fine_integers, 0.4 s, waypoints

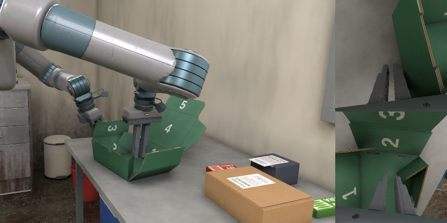R 507 -109 72, -1 14 -99, -100 -1 0, 16. L 477 139 41, 37 0 -93, 2 -100 0, 11. Base. Camera -39 -1078 434, 55 81 -19, 83 -56 4
50676,-10860,7218,-21674,21356,1536,1605,47722,13945,4065,-30832,-262,-5998,1080,0,0,0

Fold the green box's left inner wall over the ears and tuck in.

50702,-10937,10111,-21852,20972,1758,3508,47747,16231,4199,-31057,-384,-4336,1880,6,3,1
